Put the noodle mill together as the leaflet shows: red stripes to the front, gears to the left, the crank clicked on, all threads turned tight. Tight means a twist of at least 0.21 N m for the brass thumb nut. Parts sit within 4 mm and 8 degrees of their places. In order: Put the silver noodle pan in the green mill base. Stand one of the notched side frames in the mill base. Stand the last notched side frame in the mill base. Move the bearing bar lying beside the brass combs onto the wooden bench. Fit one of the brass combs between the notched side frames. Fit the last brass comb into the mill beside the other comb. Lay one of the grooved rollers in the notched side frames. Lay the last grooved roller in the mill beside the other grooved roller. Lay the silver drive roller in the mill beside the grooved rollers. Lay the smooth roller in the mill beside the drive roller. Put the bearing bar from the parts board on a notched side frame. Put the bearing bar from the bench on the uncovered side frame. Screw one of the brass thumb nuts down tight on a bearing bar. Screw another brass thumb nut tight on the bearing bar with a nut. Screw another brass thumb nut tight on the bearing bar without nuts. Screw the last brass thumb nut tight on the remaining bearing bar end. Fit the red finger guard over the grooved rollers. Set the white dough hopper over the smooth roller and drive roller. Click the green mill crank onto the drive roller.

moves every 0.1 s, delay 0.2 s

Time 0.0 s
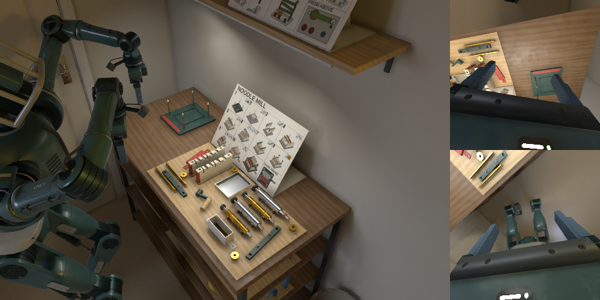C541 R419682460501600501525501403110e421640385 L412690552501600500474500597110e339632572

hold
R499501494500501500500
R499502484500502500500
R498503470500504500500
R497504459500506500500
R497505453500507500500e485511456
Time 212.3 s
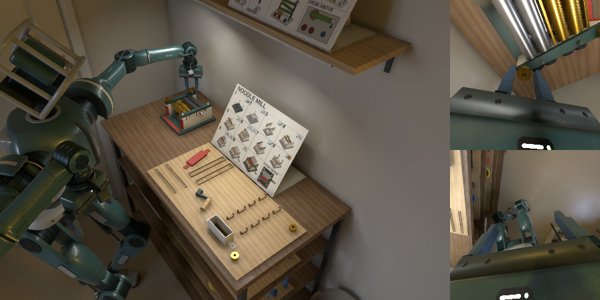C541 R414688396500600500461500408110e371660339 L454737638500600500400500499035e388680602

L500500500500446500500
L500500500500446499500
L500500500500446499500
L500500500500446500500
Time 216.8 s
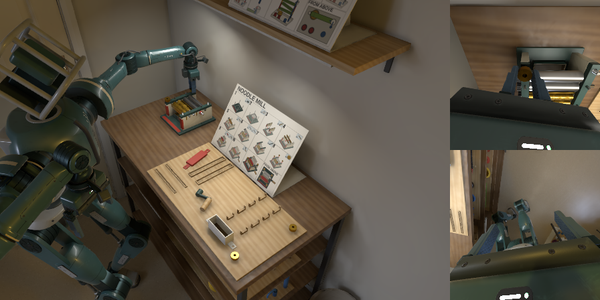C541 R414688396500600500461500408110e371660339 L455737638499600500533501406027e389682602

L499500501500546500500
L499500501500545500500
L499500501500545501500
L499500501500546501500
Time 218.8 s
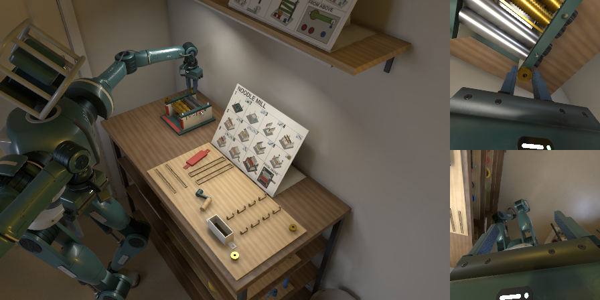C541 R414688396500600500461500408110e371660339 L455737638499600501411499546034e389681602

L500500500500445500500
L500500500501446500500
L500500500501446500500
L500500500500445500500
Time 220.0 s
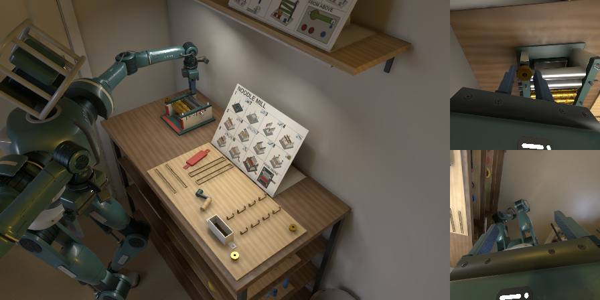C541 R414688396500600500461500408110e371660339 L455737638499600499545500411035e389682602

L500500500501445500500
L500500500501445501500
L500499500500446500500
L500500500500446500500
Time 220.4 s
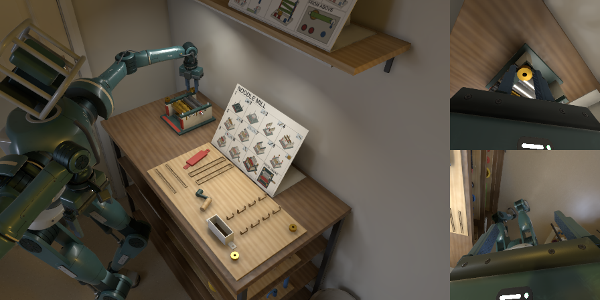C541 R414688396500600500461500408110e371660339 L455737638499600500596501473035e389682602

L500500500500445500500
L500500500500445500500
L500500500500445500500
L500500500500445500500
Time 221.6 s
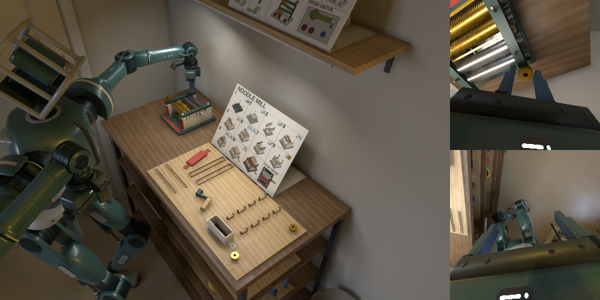C541 R414688396500600500461500408110e371660339 L455737638500600500500500600035e389681602

L500500500500519500500
L500500500500537500500
L500500499500544500500
L500500500500546500500
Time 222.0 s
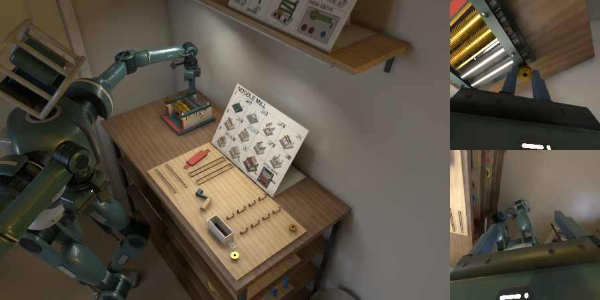C541 R414688396500600500461500408110e371660339 L455737638500600500519500598027e389681602

L500500500499546500500
L500500500499546500500
L500500500500545500500
L500500500500545500500
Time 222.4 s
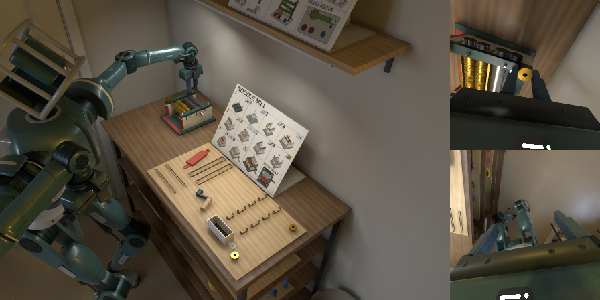C541 R414688396500600500461500408110e371660339 L455737638500600500578500563027e389681602

L500500500500546500500
L500500500500546500500
L500500500500546500500
L500500500500545500500
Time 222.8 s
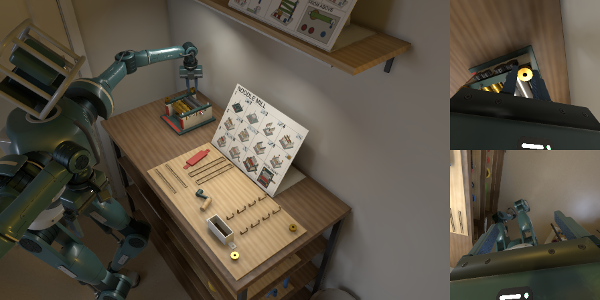C541 R414688396500600500461500408110e371660339 L455738638500600500599500489027e389681602

L500500500500545500500
L500500500500546500500
L500500500500546500500
L500500500500546500500
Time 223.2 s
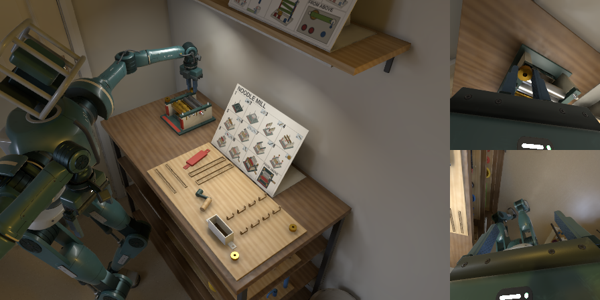C541 R414688396500600500461500408110e371660339 L455738638500600500575500434027e389681602

L501500500500545500500
L501500499500545500500
L500500499500546500500
L500500500500546500500
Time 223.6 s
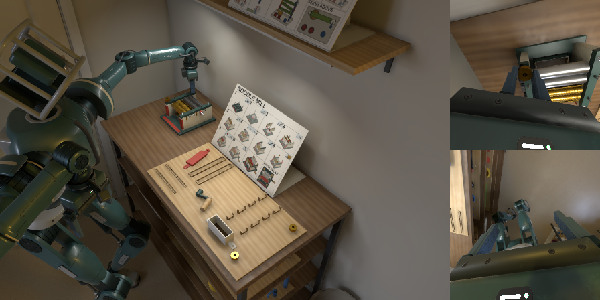C541 R414688396500600500461500408110e371660339 L455738638500600500516500401027e389681602

L500500499500546500500
L500500499500546500500
L500500499500546500500
L500500500500546500500
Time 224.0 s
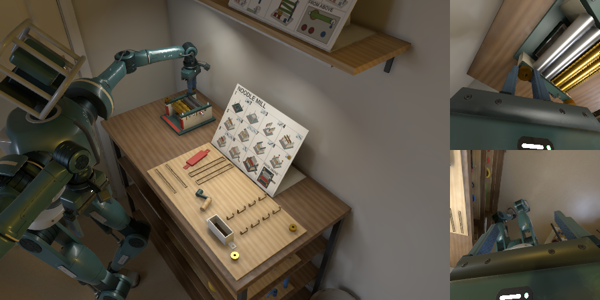C541 R414688396500600500461500408110e371660339 L455738638500600501448500415027e388681602

L500500500500546500500
L500500500500546501500
L500500499500545501500
L500500500499545500500
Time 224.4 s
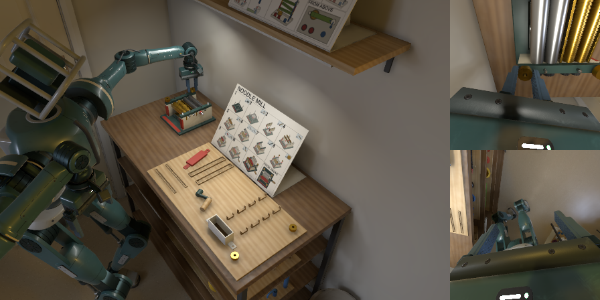C541 R414688396500600500461500408110e371660339 L455738638500600501405500468027e388680602

L500500500499545500500
L500500500500546500500
L500500500500544500500
L500500500500530500500
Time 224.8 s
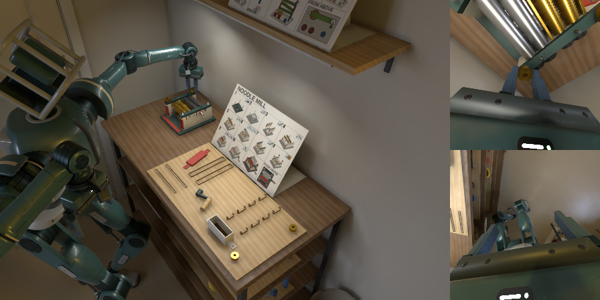C541 R414688396500600500461500408110e371660339 L455738638500600500407500536027e389681602

L500500500500512500500
hold
hold
L500500500500476500510
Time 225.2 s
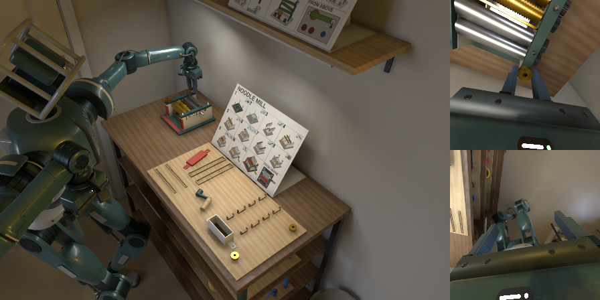C541 R414688396500600500461500408110e371660339 L455738638500600500426500567027e389681602

L500500500500453500508
L500500500500446500500
L500500500500445500500
L500500500500445500500
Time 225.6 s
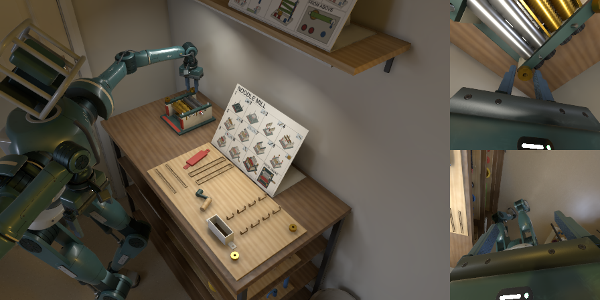C541 R414688396500600500461500408110e371660339 L455738638500600500404500527035e389681602

L500500500500445500500
L500500500500445500500
L500500500500445500500
L500500500500445500500
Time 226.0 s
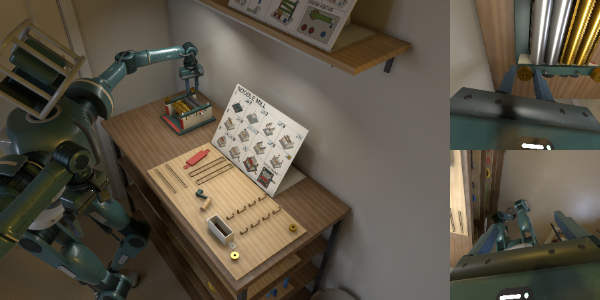C541 R414688396500600500461500408110e371660339 L455738638500600500415500447035e389681602

L500500500500446500500
L500500500500446500500
L500500500500445500500
L500500500500445501500
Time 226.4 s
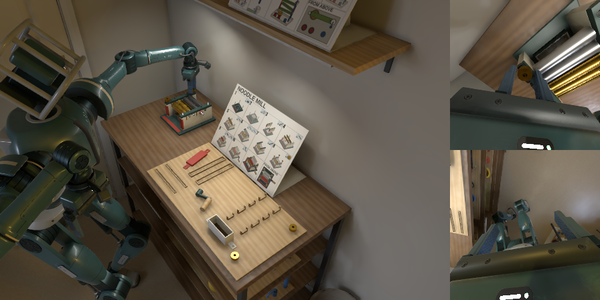C541 R414688396500600500461500408110e371660339 L455738638500600500483500402035e389681602

L500500500500445501500
L500500500500445500500
L500500500500446500500
L500500500501445500500
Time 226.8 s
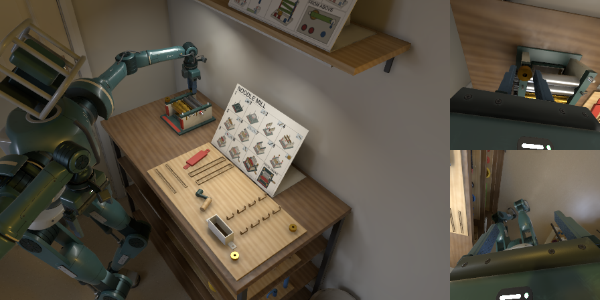C541 R414688396500600500461500408110e371660339 L455738638500600500562500421035e389682602

L500500500500445500500
L500500500500445500500
L500500500500445500500
L500500500500445500500
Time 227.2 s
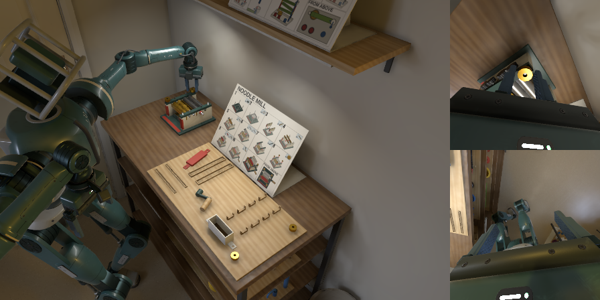C541 R414688396500600500461500408110e371660339 L455738638500600500600500504035e389681602

L500500500500445500500
L500500500500446500500
L500500500500446501500
L500500500500445501500
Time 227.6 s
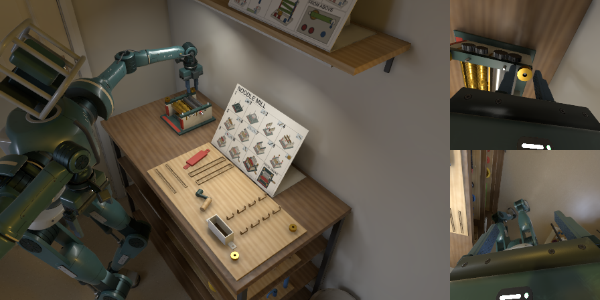C541 R414688396500600500461500408110e371660339 L455738638500600500564500577035e388681602

L500500500500449500500
L500500500500469500500
L500500500500489500500
hold
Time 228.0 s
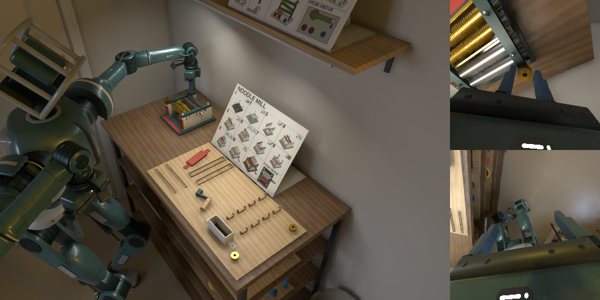C541 R414688396500600500461500408110e371660339 L455738638500600500504500600035e389682602

hold
L500500500500504500488
L500500500500520500500
L500500500500536500500
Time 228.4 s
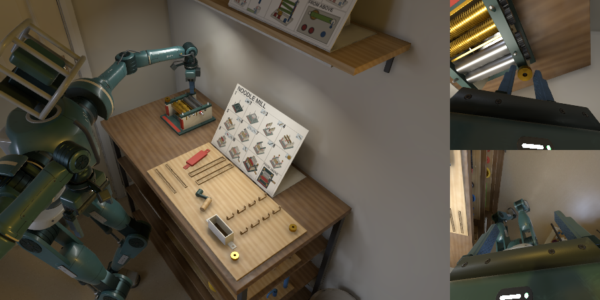C541 R414688396500600500461500408110e371660339 L455738638500600500500500600033e389682602

L500500500500544500500
L500500500500546500500
L500500500500546500500
L500500500500545500500
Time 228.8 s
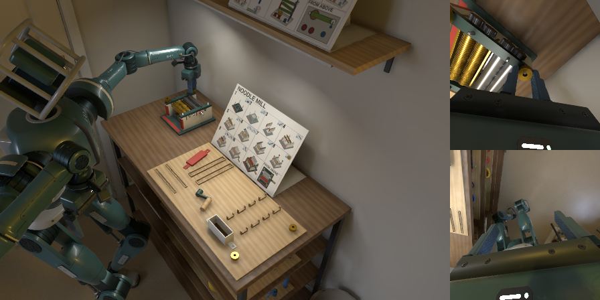C541 R414688396500600500461500408110e371660339 L455738638500600500552500585026e389682602

L500500500499545500500
L500500500499546500500
L500500500500546500500
L500500500500546500500
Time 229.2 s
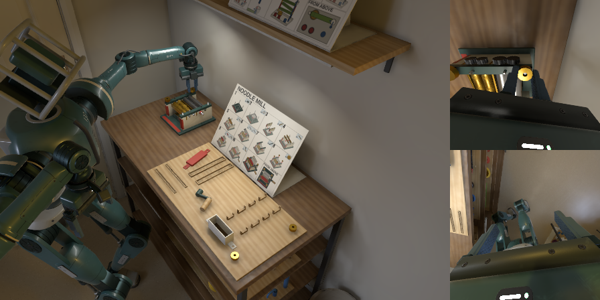C541 R414688396500600500461500408110e371660339 L455738638500600500595501532026e389682602

L500500500500545500500
L500500500500545500500
L500500500500546500500
L500500500500546500500
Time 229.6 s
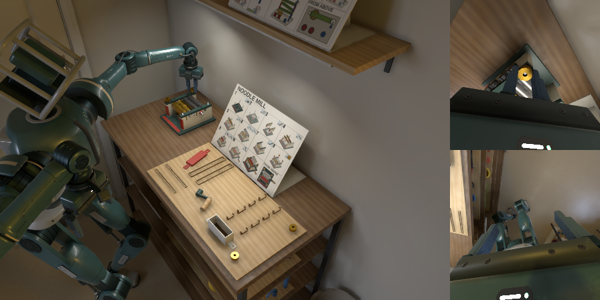C541 R414688396500600500461500408110e371660339 L455738638499600500593501464026e389682602

L500500500499546500500
L500500500499546500500
L501500500500545499500
L501500500500545499500
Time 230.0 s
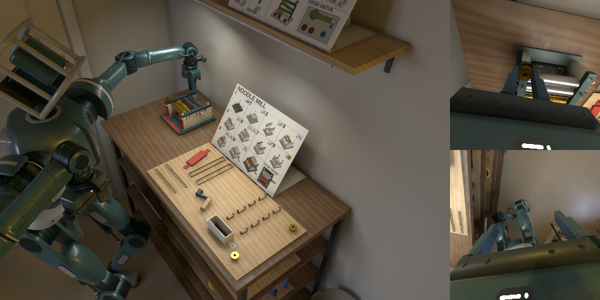C541 R414688396500600500461500408110e371660339 L455738638499600500548500412026e389682602

L500500500500546500500
L500500500500546500500
L500500500500546500500
L501500500500546500500
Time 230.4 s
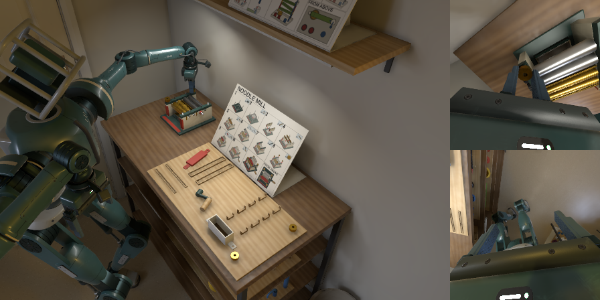C541 R414688396500600500461500408110e371660339 L455738638499600500481500402026e389681602

L501500500500546500500
L500500500499546500500
L500500500499545500500
L500500499500545500500
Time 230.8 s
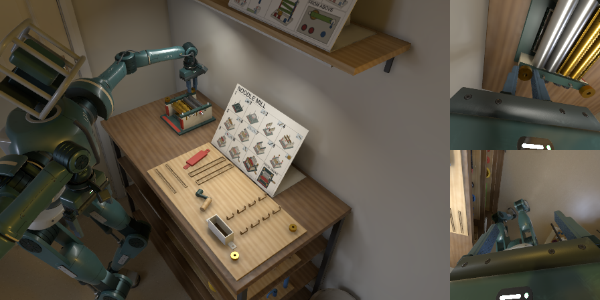C541 R414688396500600500461500408110e371660339 L455738638499600501422500438026e389681602

L500500499500546500500
L500500499500546500500
L500500500500545500500
L500500500500545500500
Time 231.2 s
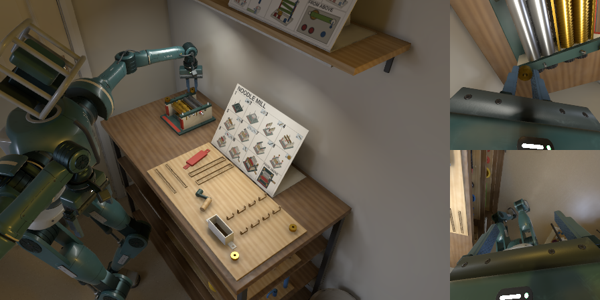C541 R414688396500600500461500408110e371660339 L455738638500600501400500502026e389681602

L500500500500545500500
L500500500500530500500
L500500500500511501500
hold
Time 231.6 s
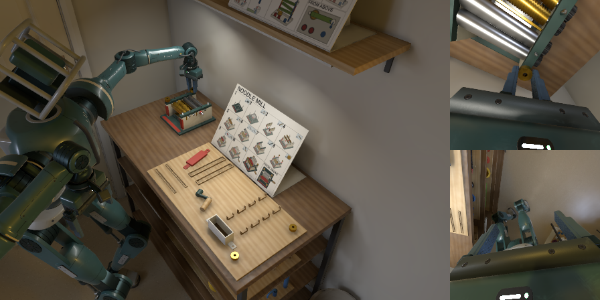C541 R414688396500600500461500408110e371660339 L455738638500600501422500563025e388681602

L500500500500500500500
hold
hold
L500500500500478500509
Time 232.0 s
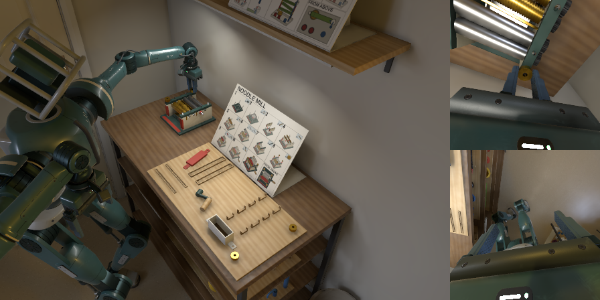C541 R414688396500600500461500408110e371660339 L455738638500600501425499566026e389681602

L500500500500455500500
L500500500500448499500
L500500500500447499500
L500500500500447500500
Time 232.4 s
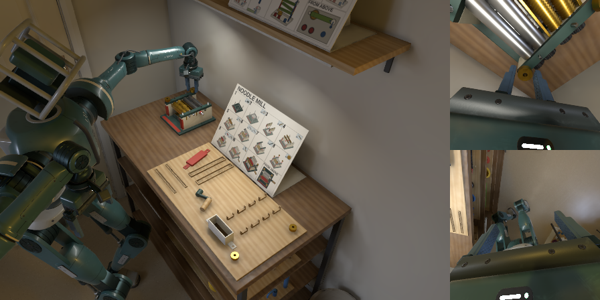C541 R414688396500600500461500408110e371660339 L455738638500600500404500529035e389682602

L500500500500447500500
L500500500500447500500
L500500500500447500500
L500500500500447499500
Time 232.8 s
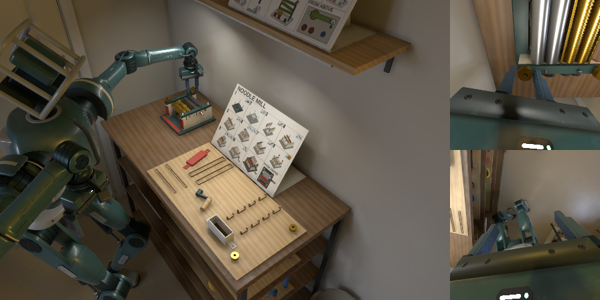C541 R414688396500600500461500408110e371660339 L455738638500600501413500451035e389681602

L500500500500447499500
L500500500500447500500
L500500500500447500500
L500500500500447500500
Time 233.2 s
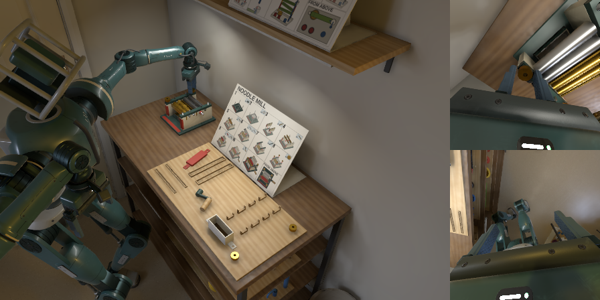C541 R414688396500600500461500408110e371660339 L455738638500600501486501401035e389681602

L500500500500448500500
L500500500500448500500
L500500500500447500500
L500500500500447500500
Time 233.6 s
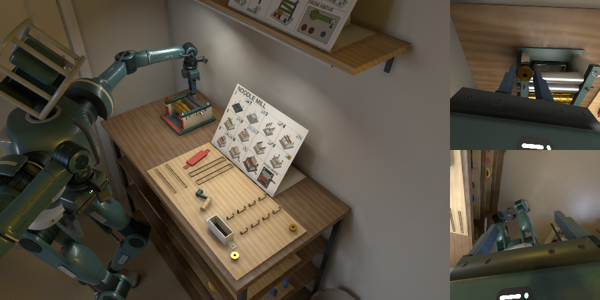C541 R414688396500600500461500408110e371660339 L455738638500600500553501415035e389681602

L500500500501447500500
L500500500501447500500
L500500500500447499500
L500500500500447499500
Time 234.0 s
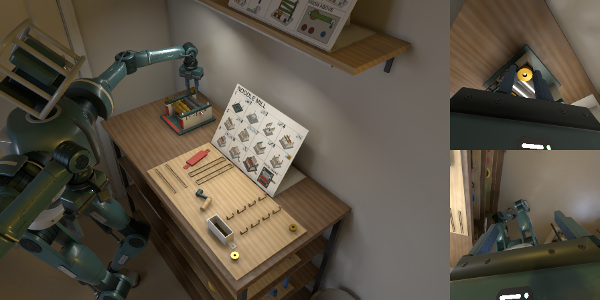C541 R414688396500600500461500408110e371660339 L455738638499600501598501480035e389682602

L500500500500447500500
L500500500500447500500
L500500500500451500500
L499500500500470500500
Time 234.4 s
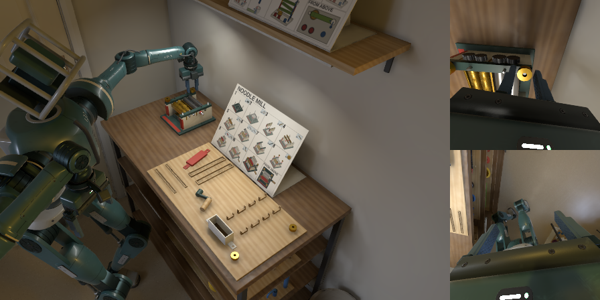C541 R414688396500600500461500408110e371660339 L455738638500600501582500557035e389681602

L500500500500490500500
L500500500500498500500
hold
hold
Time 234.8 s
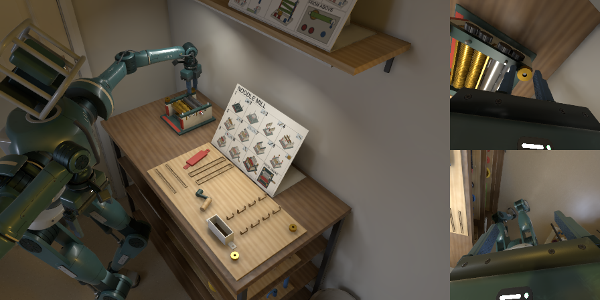C541 R414688396500600500461500408110e371660339 L455738638500600501556500583035e389681602

L500500500500501500481
hold
hold
hold
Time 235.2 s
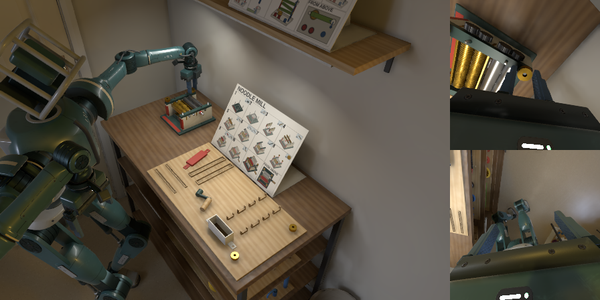C541 R414688396500600500461500408110e371660339 L455738638500600501556500583027e389681602

L500500500500503500500
L500500500500519500500
L500500500500537500500
L500500500500545500500
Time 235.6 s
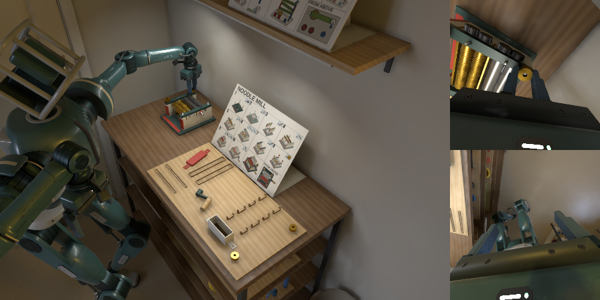C541 R414688396500600500461500408110e371660339 L455738638500600501566500575025e389681602

L500500500500547500500
L500500500500547501500
L500500500500547501500
L500500500500546501500
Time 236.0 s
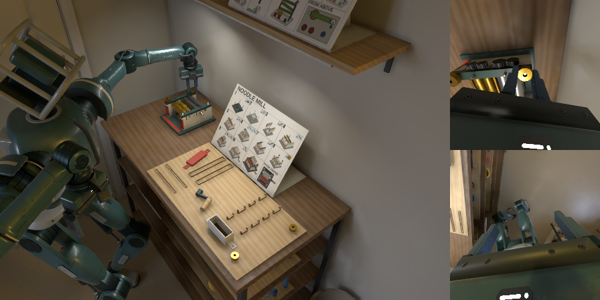C541 R414688396500600500461500408110e371660339 L455738638500600501599500515025e389681602

L500500500500546501500
L499500500500547501500
L499500500500547500500
L499500500500547500500
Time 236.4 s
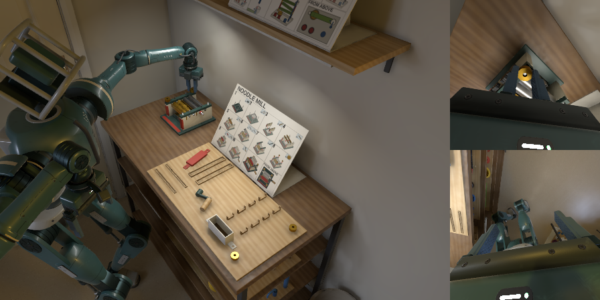C541 R414688396500600500461500408110e371660339 L455738638500600501589500455025e389681602

L500500499500547500500
L500500499500546501500
L500500499500546501500
L499500500500547501500
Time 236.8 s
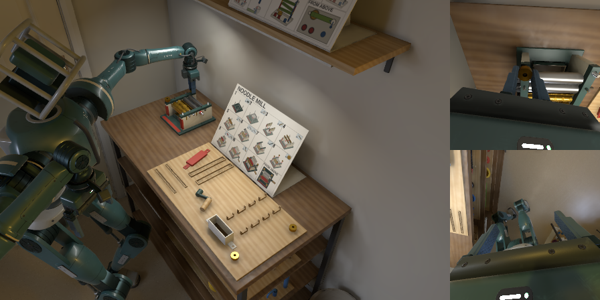C541 R414688396500600500461500408110e371660339 L455738638500600501537500407025e388680602

L499500500500547501500
L499500500500547501500
L499500500500546500500
L499500500500546500500
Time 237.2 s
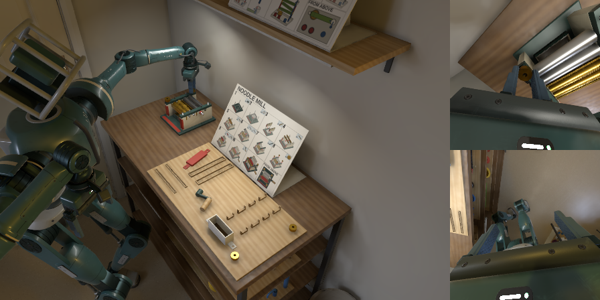C541 R414688396500600500461500408110e371660339 L455738638500600500459500409025e388681602

L500500500500544501500
L500500500500534501500
L500500500500525500500
L499500500500521500500
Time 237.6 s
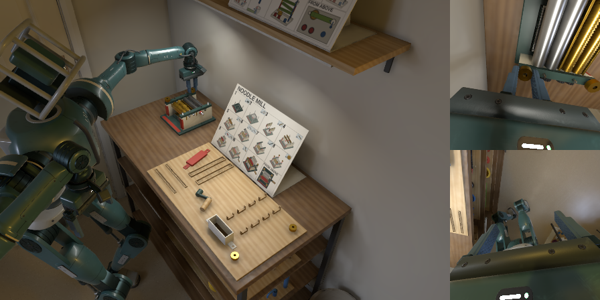C541 R414688396500600500461500408110e371660339 L455738638500600500416500446025e389681602

L499500500500521500500
L500500500500521500500
L500500500500521500500
L500500500500521500500
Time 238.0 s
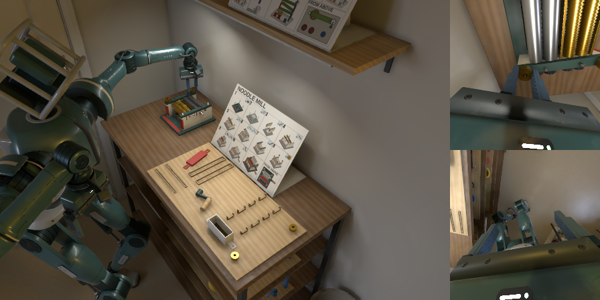C541 R414688396500600500461500408110e371660339 L455738638500600500403500477025e388681602

L499500500500518500500
L499500500500511500500
hold
hold
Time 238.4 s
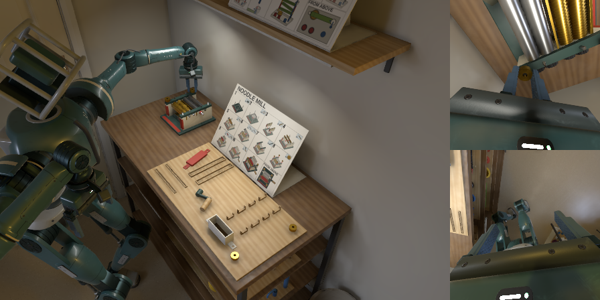C541 R414688396500600500461500408110e371660339 L455738638500600500400500504025e388681602

L500500500500506501500
L500500500500510501500
L499500500500507500500
L499500500500503500500
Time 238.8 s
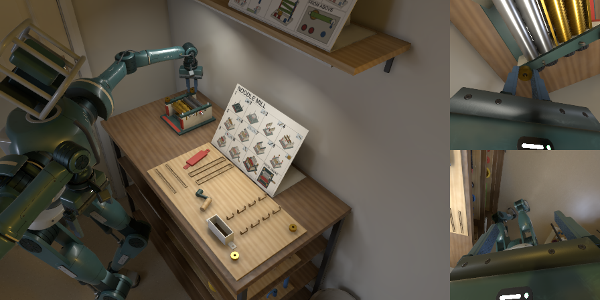C541 R414688396500600500461500408110e371660339 L455738638500600500401500511025e389681602

hold
hold
L500500499500501500518
hold
hold
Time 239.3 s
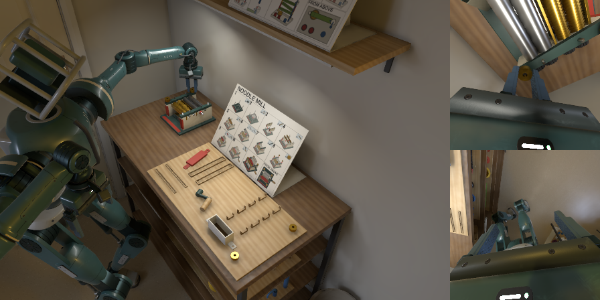C541 R414688396500600500461500408110e371660339 L455738638500600500401500515025e389681602

hold
hold
hold
L500498500
L500495500
